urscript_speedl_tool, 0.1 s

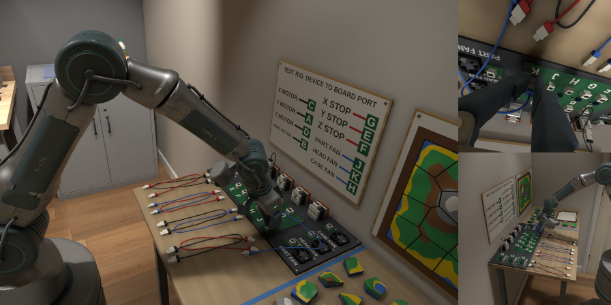R 145 588 662, 31 93 21, -47 -4 88, 10. Base. Camera 628, 2 49 87, 100 -5 0

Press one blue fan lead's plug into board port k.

speedl(in_tool([0.004, -0.001, 0.014, 0.00, 0.00, 0.00]), a=5)
rq_move(239)
set_base([0.000, 0.000, 0.00])
